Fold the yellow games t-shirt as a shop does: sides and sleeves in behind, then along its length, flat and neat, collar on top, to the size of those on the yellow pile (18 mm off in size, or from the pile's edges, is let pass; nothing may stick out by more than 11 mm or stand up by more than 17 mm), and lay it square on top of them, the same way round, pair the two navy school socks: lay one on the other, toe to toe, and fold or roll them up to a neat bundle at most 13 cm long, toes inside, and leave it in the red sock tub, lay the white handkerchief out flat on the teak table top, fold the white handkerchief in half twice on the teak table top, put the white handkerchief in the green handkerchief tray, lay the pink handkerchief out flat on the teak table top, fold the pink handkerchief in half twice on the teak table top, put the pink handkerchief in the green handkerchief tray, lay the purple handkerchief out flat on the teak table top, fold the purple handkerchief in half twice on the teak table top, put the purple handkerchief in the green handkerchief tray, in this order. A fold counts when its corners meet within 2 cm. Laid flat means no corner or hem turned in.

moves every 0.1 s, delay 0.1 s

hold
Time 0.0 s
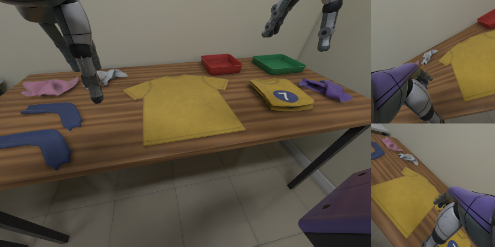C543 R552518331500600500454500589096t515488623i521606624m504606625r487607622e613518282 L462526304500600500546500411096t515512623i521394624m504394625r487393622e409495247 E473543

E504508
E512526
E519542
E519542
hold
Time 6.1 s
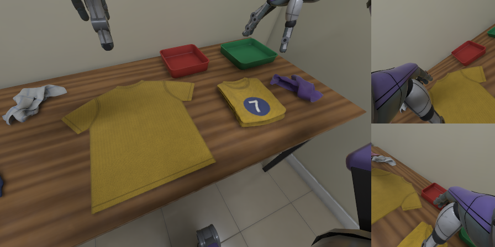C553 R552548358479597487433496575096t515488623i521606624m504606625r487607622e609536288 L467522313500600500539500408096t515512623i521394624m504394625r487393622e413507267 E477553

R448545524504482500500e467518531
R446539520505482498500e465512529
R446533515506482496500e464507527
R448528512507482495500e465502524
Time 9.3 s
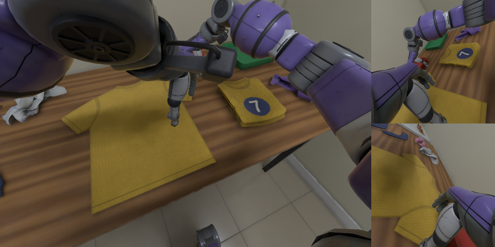C553 R502583375500600500402500519079t515501624i521600626m504590625r488590622e570544315 L498555301500600500464500407072t515497625i521409626m504412625r488412622e415518270 E477553

R499505501m500495500r500495500 L516523494500517500500t500494500i500505500m500505500r500505500
R499506501t500504500 L515524494500517500500t500491500m500505500r500505500e502516502
R499506501500499500500t500504500m500495500r500495500 L514523495500517499500t500490500i500506500m500505500r500505500e502516501
R498506501t500504500m500496500 L513522495500518499500t500492500i500509500m500505500r500505500e500516500
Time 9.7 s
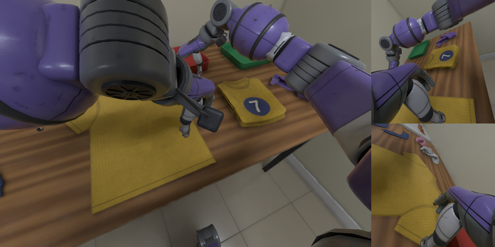C553 R501586376500600500402500518072t515506624i521602625m504585625r488585622e569545315 L505565299499600501442500419058t515490625i521415626m504418625r488418622e416525272 E477553

R498506501t500504500m500495500r500495500 L511522496500518500500t500497500i500510500m500505500r500505500
R499506501500499500500t500504500m500496500 L509521496500517500500t500497500i500505500m500505500r500505500
R499506501t500504500m500495500r500495500 L508520497500516500500t500497500i500506500m500505500r500505500
R499506501t500504500 L506520498499514500500t500496500m500504500
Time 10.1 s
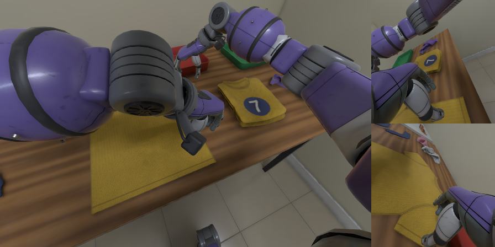C553 R501588376500600500401500516065t515511624i521602625m504579626r488580622e568546316 L510574297500600501423500436045t515484625i521424626m504424625r488425622e416532272 E477553

R499506501t500503500m500497500r500497500 L505519498499511499500t500495500
R499506501t500503500 L504518498500508499500t500490498i500506499m500503499
R499506500500499500500t500503500 L503518498500505500500t500498500i500500499m500501500
R499506500t500503500 L503517499500504500500i500499500
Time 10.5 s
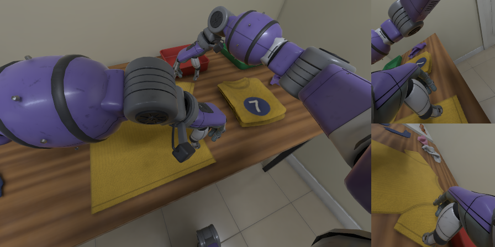C553 R500591376500600500401500516059t515515624i521602625m504576625r488576622e567547316 L512582296500600500414500449031t515476624i521430625m504429625r488427622e417537272 E477553

R499506501i500499500m500498499r500508500 L503516499500503500500m500499500
R499507501t501516497i500491502m500494498r500507500 L503515499500503500500
R499507501t500501500i500498500m499500500r500498500 L503514499500503500500
R500507500i501497499m500502501r500495500 L502513499500503500500e501504500
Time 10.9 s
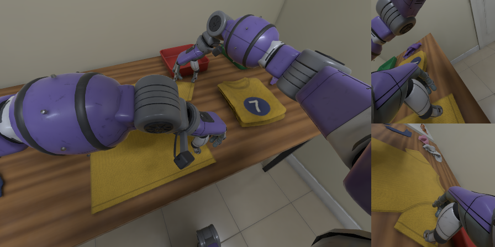C553 R500594377500600500401500515044t515524623i520594628m504572624r488583622e566548316 L514589296500600500412500453035t515478625i521428626m504428625r488427622e418542272 E477553

R500506500i501500498 L502512499500503500500
R500506500i500497498r500498500 L501512499500503500500
R499506501i500494499 L501511500500502500500
R499506501i500491499 L501510500500502500500
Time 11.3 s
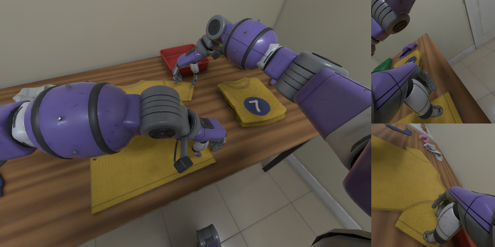C553 R500596377500600500401500515050t515518624i521591626m504575625r488577622e565549315 L514594295500600500410500457036t515478625i521428626m504428625r488427622e418544271 E477553

R499505501i500489500 L501509499500502500500
R500504500i500489500 L500508499500502500500
R500504500t501515497i500494500m500496499 L500506500500502500500
R500504500t501500500i500499500m499500500 L500506500500502500500
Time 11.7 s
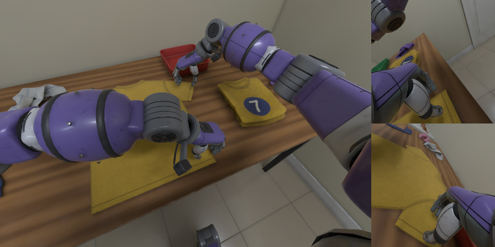C553 R499598377500600500401500515043t515518624i521578626m504575625r488576622e564550315 L514598295500600500408500460036t515478625i521428626m504428625r488427622e419546271 E477553

R499504500t500502500i500497500m500499500 L501505500
Rt499492501i500498500m500502500 L500503500500501500500
L500501500
hold
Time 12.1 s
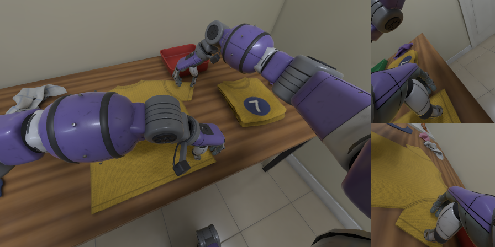C553 R499600377500600500401500515039t515520624i521575625m504574625r488576622e564551315 L515600295500600500408500462036t515478625i521428626m504428625r488427622e419547271 E477553

Rt500499500
L500501500
R500504500 L499505500
R500509500 L499509500
R500512500 L499510499
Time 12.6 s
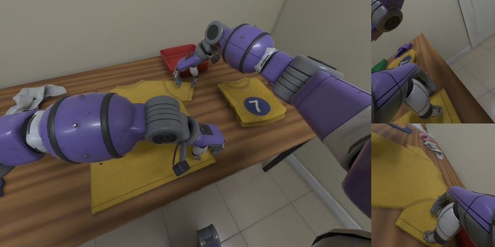C553 R499600377500600500401500516042t515518624i521575625m504575625r488576622e564551315 L514601295500600500408500462036t515478625i521428626m504428625r488427622e419547271 E477553

R500511500 L499510499
R500507500 L499508500
R500505500 L499505500
R500504500 L499504500
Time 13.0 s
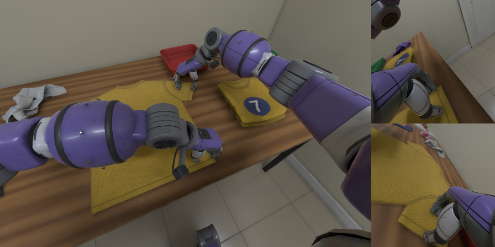C553 R499605377500600500401500515042t515518624i521575625m504575625r488576622e563553315 L514605295500600500408500462036t515478625i521428626m504428625r488427622e419550270 E477553

R500504500 L499504500
hold
R500504500
Rm500501501 Lt500501500
hold
R501505500 Lt499501499
hold
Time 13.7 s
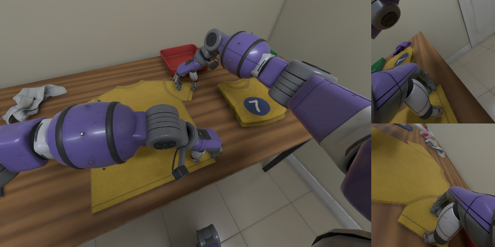C553 R499605377500600500401499516042t515518624i521575625m504575625r488576622e563553315 L514605295500600500408500462036t515478624i521428626m504428625r488427622e419550270 E477553

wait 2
R500505500t500502500i500498500m500499500r500497500 Lt500499501i500501500m500501501r500502500
R499504500t501506500i500496500m500498500r500493500 L498504500t501495500i500504499m500501500r500506500
R498504501t502520496i500489498m500494498 L497504500t502481496i500512497m500505498
R498504501t503535489i499481495m500490497r500495500 L496503499t503466488i500520494m500510497r500505500
R498504500t505541482i499475492m500486496r500496500 L497503499500500500500t505460482i499523492m500513496r500503500
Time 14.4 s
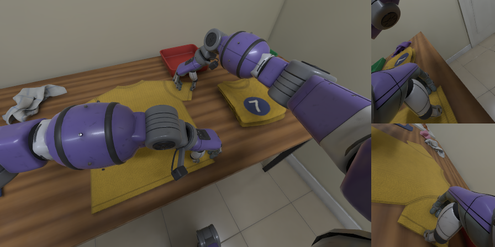C553 R499605377500600500401500516033t515524624i521571625m504572625r488571622e562553315 L514605295500600500408500462028t515474623i521433624m504430625r488432622e418551270 E477553

R498503500t503528486m500488497r500495500 L498502499i499518494m500512497r500504500
R497502500t502516493i500485495m500492499r500494500 L497501499t503479489i499517494m500508498r500505500
R497503501t502512495i500485496r500494500 L497502499i500519493m500507499r500506500
R497503501t501512496m500495500r500495500 L497503499t504479489i500520492m500507498r500505500
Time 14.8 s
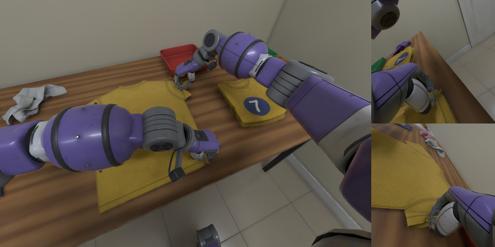C553 R498606377500600500401499516000t517547617i520561623m504560622r488565622e561553315 L512606294500600500408500462000t515453617i520441623m504441622r488437622e417551269 E477553

R497504500t501511496i499486496m500494499r500495500 L497504499t504480490m501507498r500505500
R497504500t501514494i499484495m501493499r500496500 L496504498t504479489i499522492m501508498r500504500
R496505500t503524486i499477490m501490496r500496500 L495504499t505477486i500524490m501509497
R496505501t503526485i499476490m501489496r500497500 L495504499t505475485i499525489m500510496r500503500
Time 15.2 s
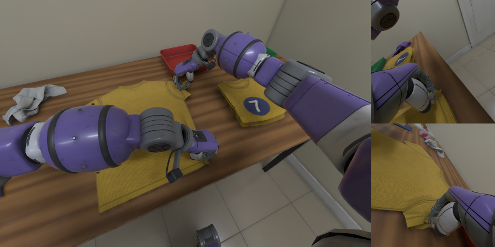C553 R496605378499600500401499516000t517546619i521560625m504558624r488558622e560553315 L511605294501600501408501462000t515452618i520441624m504443623r488443622e416551268 E477553

R497504501t504527484i499476489m500489495 Lt505473484i499526488m500511495r500503500
R497504501i499475489r500498500 L498504500
Rt503528483i497474488m500489495r500497500 L499503499m501509496r500502500
Lt505473483i498527488m501509496r500502500
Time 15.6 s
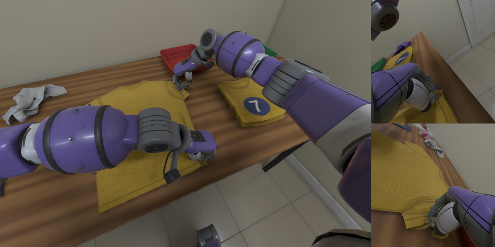C553 R495605378499600500401499516000t518547619i523559625m504555624r488555622e559553316 L511605294501600500408501462000t516452619i522441625m503446623r488446622e415551268 E477553

R500504500 Lm501510496
Rt503529482i497473487m501489495r500498500 Lt505472482i498528487
Lt505471482i498528487m501510495r500502500
R500504500
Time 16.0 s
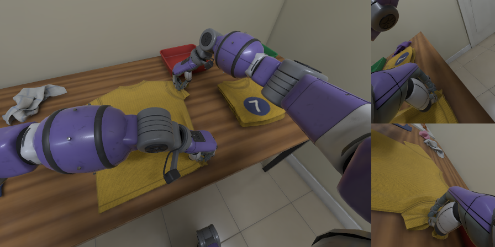C553 R495605378499600500401499516000t517548619i521559626m503554624r488552622e559553316 L511605294501600500408501462000t516452620i521442625m503446624r488448622e415551268 E477553

Rt504529482i498472487 Lm502510495
Lt505470481i497529486m502510495
hold
Rt504530481i497471486m502489494r500499500
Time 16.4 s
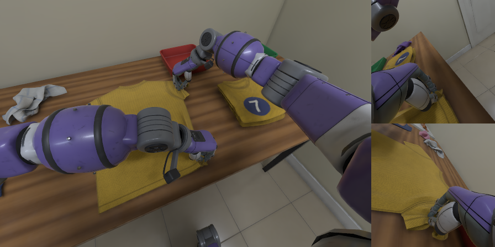C553 R495605378499600500401499516000t517548620i522559626m502554624r488551622e559553316 L511605294501600501408501462000t517453620i522442626m504447624r488449622e415550268 E477553

Lr500501500
hold
R500504500
R500498499500499498500 L499501499500500499500
R499491499 L498497499501500498500
R497485499500498498500t504530481m503488495 L498495499502500496500m501511494
R495482499500498498500 L498493499502500494500t504469480
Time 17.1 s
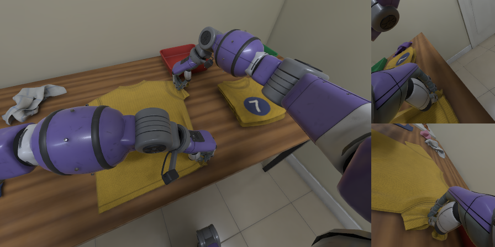C553 R495604377501600500401501515000t517548620i522559626m502554624r488550622e559552316 L510604293502600501408502462000t517452620i523442626m504447624r488450622e414551266 E477553

R492482497500497498500m502488494r500499500 L497493499502500494500m500511494
R490482496501497499500t503531480i497470486m500487493 L496493498503500493500
R487482495501497499500 L495493498503500492500
R484481494500497498500 L494493497503500492500r500501499
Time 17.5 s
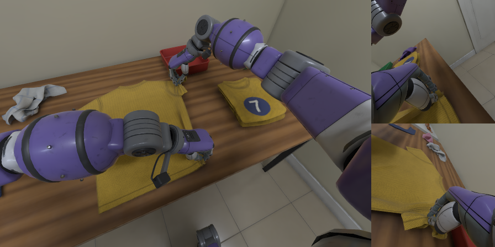C553 R492596376503600501401503511000t518548620i522559626m505554625r488550622e558549317 L509602293511599505408512462000t517452620i523442626m504447624r488450622e410552262 E477553

R480484491500496498500i498469485m501487493r500499500 L493494497503500492500i496530485
R476484490500496499500i498469485 L491495497504500492500
R474487489500497499500 L490495496504500491500
R472490489501497498500t504532479 L490496495503500491500
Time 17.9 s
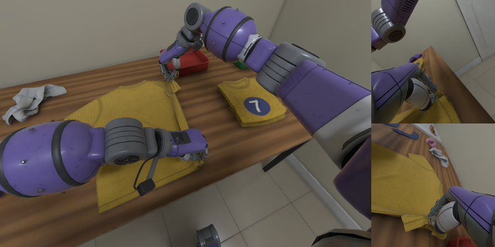C553 R484589373505600501400505505000t517548621i521559627m504554625r488549622e553546318 L507599292523597510411525463000t516452620i522442626m504448624r488451621e403554255 E477553

R471494488501496498500e481492502 L490497496503500491500
R470496488500496498500 L489498496504500491500
R470500488500496499500 L489499495504500491500
R470504487500496499500 L489500495504500491500
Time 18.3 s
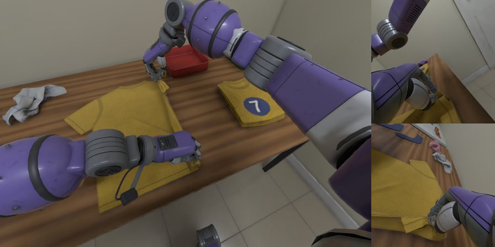C553 R472586368508600503400508500000t518548621i522559627m504554625r488549622e544543319 L503597291536592515415539465000t516452620i522442626m504448624r488451621e397555246 E477553

R473506489501497498500 L491502495503500491500
R475509490501497498500 L491503496503500491500
R478512491500497499500 L493503497503500491500
R481514492500496499500 L493503498503500491500
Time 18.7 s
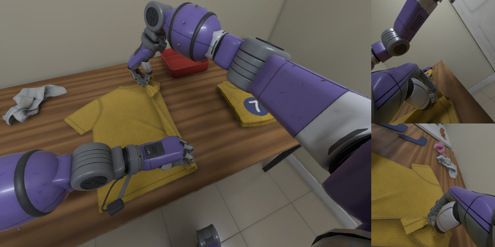C553 R460588363510599504401510495000t518548621i522559627m504554625r488549622e534543318 L499597289548586520421551467000t516452620i522442626m503448624r488451621e392554240 E477553

R484514493501496499500 L494504498503500492500
R487514495501497499500 L494505499503500493500
R491514496500498499500 L496504498503500494500
R493515497500498499500 L497504499503500494500
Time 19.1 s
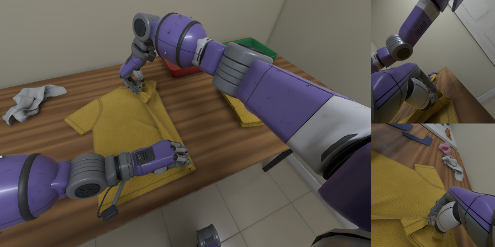C553 R453594360512599505401512490000t518548621i522559627m504554625r488549622e527545316 L497599288557578524428562470000t516452620i522442626m503448624r488451621e391544243 E477553

R496514498500498499500 L498504499502500494500
R498512499500497499500 L499504499502501495500
R500507500 L500502500501500497500
hold
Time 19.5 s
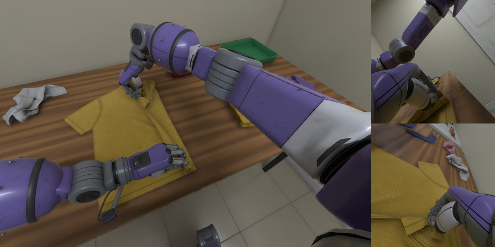C553 R451600359513599505402514487000t518548621i522559627m504554625r488549622e522547315 L496600288564572527433569472000t516452620i522442626m503448624r488451621e391544244 E477553

hold
R500500500
hold
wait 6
R500500500500500499500
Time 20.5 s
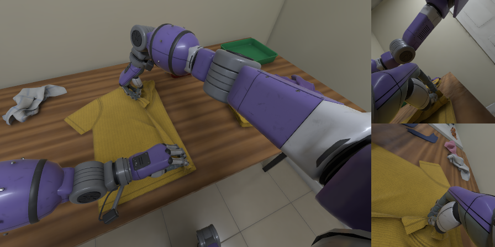C553 R451601359513599505402514486000t518548621i522559627m504554625r488549622e522547314 L496600288565571527434570472000t516452620i522442626m503448624r488451621e391544244 E477553

hold
R499500500
hold
hold
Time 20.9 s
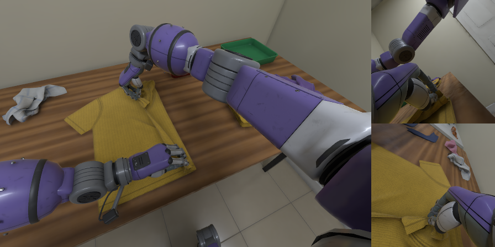C553 R451601359514599505402515486000t518548621i522559627m504554625r488549622e522547314 L496600288565571527434570472000t516452620i522442626m503448624r488451621e391544244 E477553

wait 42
R499500500500501501500 L499501499499500502500
R498501500500503503500t502523487i498475489m500491495r499502500 L498502498499500504500t503477487i497524489m501507496r500498501
R497501500500503503500t499504498i499489495m500499498r499508500 L497502498499500505500t500497499i498510496m501499500r500492501
R496501500499503503500t498491503i499496498m500502500r500508500 L497502499498500505500t499510503i499502498m501495501r500492500
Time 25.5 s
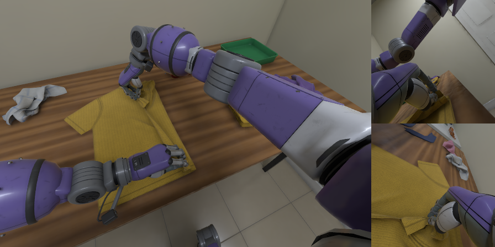C553 R450601359512599505401512489000t518548621i521560627m504554625r487550622e523547314 L495601287562574526432567472000t516452620i522442626m503448624r488450622e391544244 E477553

R496501500499503503500t497482503i500503498m500509500r500511500 L497501500496500508500t499518504i499495499m500489501r500492499
R496502500499504503500t497485504i500499499m500504501r500504500 L498501499495500512500t499516505i499500499m500494502r500496500
R496502499499504503500t498487502i500506500m500507501r500507500 L498501498494501513500t499514502i499493500m500492501r500493500
R495502499499504503500t500496500i500503500m500502500r500503500 L496502497494501513500t500504500i500497500m500498500r500495500e498523483
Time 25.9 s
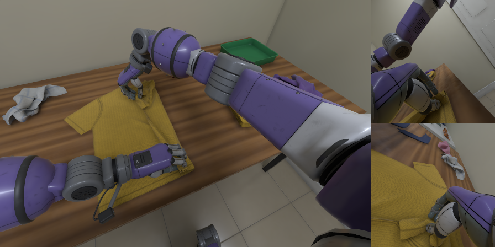C553 R448601359508600503400508494013t515532625i521560625m504561626r487560622e523549314 L494602287551583521423555468014t515468625i521440625m504439626r488441621e390544242 E477553

R494502500499504503500t500494499i500508500m500507499r500508500 L496502498495500513500t500506499i500492500m500493499r500491500e500524485
R493502499499504504500t501501499i500501500m500501499r500502500 L494502498494500514500t500499500i500498500m500499500r500497500e502513495
R493501499499504504500t500496500i500505500m500506500r500506500 L495501499495500514500t500505500i500494500m500494500r500494500e503500507
R493501499499504503500m500503500r500503500 L495501498495500513500t500502500i500498500m500498500r500498500
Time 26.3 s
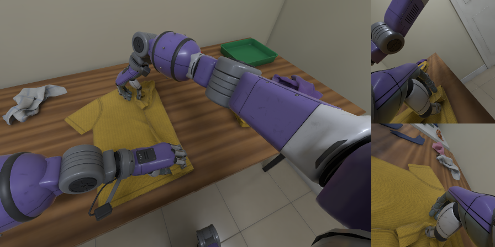C553 R445602359503600501400503500022t515528624i521565625m504565625r487566622e524550314 L491603286533593513414536465024t515473624i521434625m504434625r488433621e390551237 E477553

R491500498499505503500t500494500i500507500m500506500r500506500 L494500498496499510500t500506500i500495500m500494500r500495500
R490500497499505502500t500497500i500502500m500502500r500502500e498498500 L492500498497499507500t500502500i500498500m500498500r500498500
R488501497500505501500t500496500i500504500m500504500r500504500 L491501496498500506500t500504500i500496500m500496500r500496500
R487500496500504501500 L490501495498500505500i500498500m500498500
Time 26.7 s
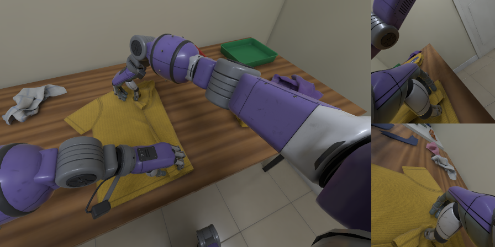C553 R441602358500600500400500507032t515523624i521571625m504571625r487571622e524551314 L488603284520598509410522462033t515477624i521429625m504429625r488429621e390548240 E477553

R486501494499504501500t500497500i500504500m500504500r500503500 L489500495498500505500t500504500i500497500m500497500r500497500
R485501494499505502500t500497500r500502500 L488500495497500506500r500498500
R485500495500505502500i500502500m500502500r500502500 L488500495497500505500t500503500i500497500m500497500r500497500
R484500494500505501500t501497500i500502500m500502500r500503500 L488500495498500505500
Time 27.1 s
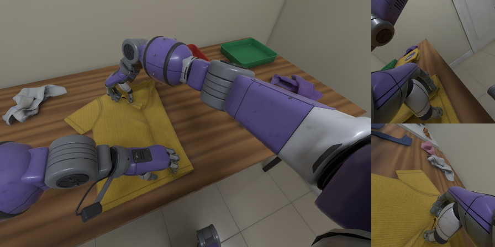C553 R435602356497600499401498514040t514519624i521575625m504575625r487575622e521551313 L483603282512599505409513462040t515481624i521426625m504426625r488425621e389545239 E477553

R485500494499505501500i500502500m500502500 L488499495498500505500t501502500i500498500m500498500r500498500
R488500495499504501500 L488499495498500505500
R491498496500504501500t500499500 L489498496499501502500i500499500r500499500
R492495496500505501500 L490496496501500499500
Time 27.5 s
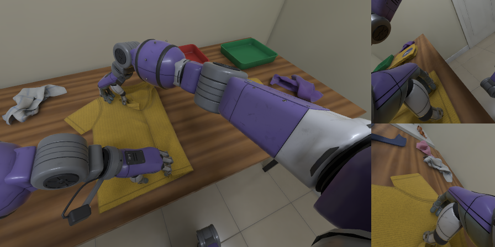C553 R429602353496600498402497520044t515517624i521577625m504577625r487577622e517551311 L477603280506600503408506461044t515483624i521424625m504423625r488423621e387542237 E477553

R493491496500505500500 L490494496501500497500
R494488496500505500500 L491492496501500496500
R495486496500504500500 L491489497501500496500
R496485497500504500500 L492488497502500496500
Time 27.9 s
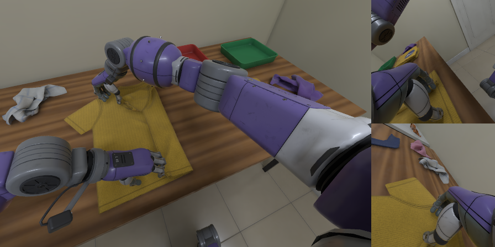C553 R426598351495600498404496527045t515517624i521577625m504577625r487577622e517550311 L473600278510599504408511462045t515483624i521423625m504423625r488423621e385540231 E477553

R497490499500503500500 L495493497
L498498499
hold
hold
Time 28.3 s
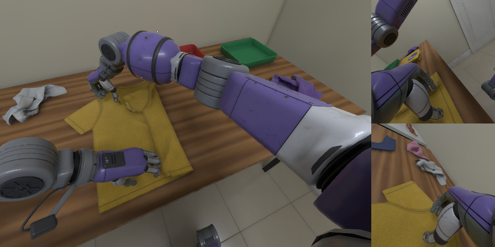C553 R425595351495600498405496530045t515517624i521577625m504577625r487577622e517548312 L472597277513599506409514462045t515483624i521423625m504423625r488423621e383539226 E477553

hold
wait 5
R504498501500499500500 L494498497
R509496501t500501500r500499500 L488496495499499500500
R512495501500498499500t500505500i500498500m500499500 L484494494499498501500
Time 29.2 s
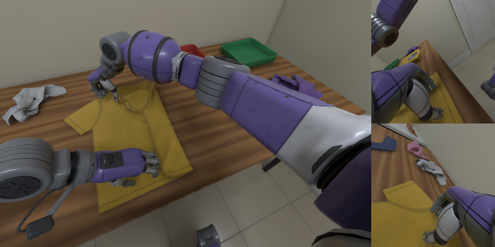C553 R427594351495600498405496530045t515517624i521577625m504577625r487577622e517548312 L470597277513599506409514462045t515483624i521423625m504423625r488423621e382538225 E477553

R513496500500498499500t500502500m500498500 L483494494500498501500i500501500r500501500e495490481
R514495500500498499500t500506499i500497500 L480493494500498500500
R514495500500498500500t500499500i500499500r500498500 L479493493499498500500t500499500
R514494499500497500500e516496506 L477492493499498501500m500501500
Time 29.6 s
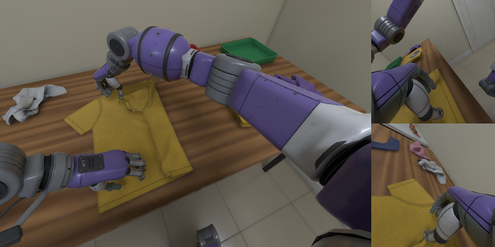C553 R432592351497600499404497527038t515521624i521574625m504575625r487576622e523549314 L462594274512599506410514459044t515483624i521424625m504423625r488423621e380535216 E477553

R516494498500497499500t500499500i500499500m500499500e517496506 L475492493499497501500
R517492497500497499500t500504500i500498500 L473492494499497501500
R516493496500497499500t500501500m500498500r500498500 L473492495499497501500
R516494494500497499500t500505500i500498500 L472492496499497501500
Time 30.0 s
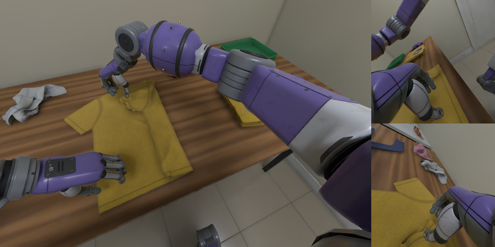C553 R439589350497600499403497523036t515522624i521573625m504574625r487574622e530548317 L451590271511599505411512455043t515482624i521424625m504424625r488424621e379532204 E477553

R516494493500496499500t501511498i500493499m500496499r500498500 L472492497499497501500r500501500
R516494492500496499500t500501500i500499500m500500501 L472493500498497501500t500495500i500503500m500502500
R516495490500496499500t500505499i500496500m500498500r500498500 L474494502498497501500t500499500i500501500m500501500r500501500
R516497487500496499500t499495501i500502501m500499501 L476495506499496501500t500495500i500503500m500502500
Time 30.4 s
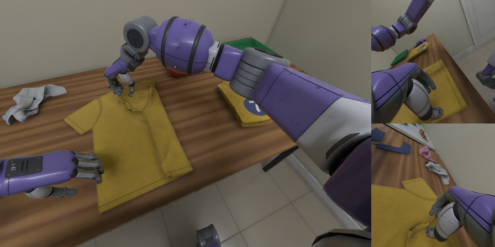C553 R446587347499600500402499518028t516527623i521569625m504572625r487572622e538547318 L439587270510599504413510451040t515480624i521426625m504425625r488424621e380530195 E477553

R515498485500496499500m500498500 L478496509499496501500t499501500i500499500m501500500
R514499483500495499500 L480498513499495502500m500499500
R513499480500494499500 L482499518499495502500i500499500m500499500
R511500475499493499500 L482500522499495501500t500501500
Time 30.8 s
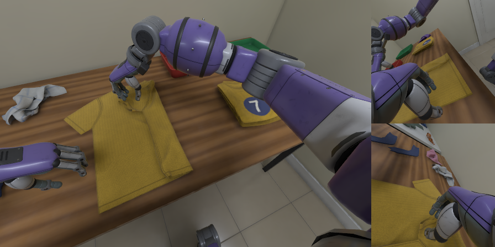C553 R452586340500600500401500511031t515524624i521570626m504570625r487571622e546548318 L430586275508600503417508445040t515480624i521425625m504425625r488425621e380530194 E477553

R509501470499493500500e514501499 L480501525499494501500e498497517
R508501465500492500500 L477501528499494502500
R506501461500492500500 L476500530500494502500
R504501456499492500500 L474501533500494502500
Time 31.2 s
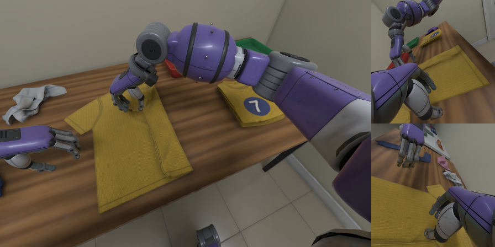C553 R456586327500600501400500500031t515524624i521570626m504570625r487571622e552549318 L421586286506600502421506438040t515480624i521425625m504425625r488425621e379529201 E477553

R502501455499492500500 L473501533499494502500
R500502453499491499500 L473501534499493502500
R499502455500491499500 L474501533500493502500
R498502455500492500500e493503499 L475501532500494502500e503498526
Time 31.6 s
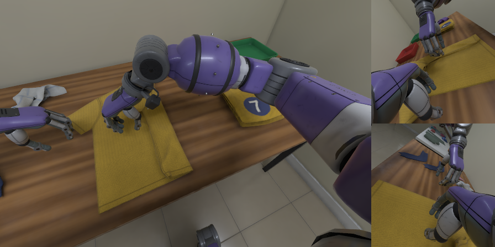C553 R457587307500600500401500488031t515524624i521570626m504570625r487571622e554552317 L410587300504600501428503431040t515480624i521425625m504425625r488425621e379530212 E477553

R497502457499492500500e491503500 L476501531500494502500e504497526
R496502461499492500500e488504499 L478500528500494502500
R496503466500492500500e488505499 L481502524499494502500
R496503472500493500500 L484501520500494502500
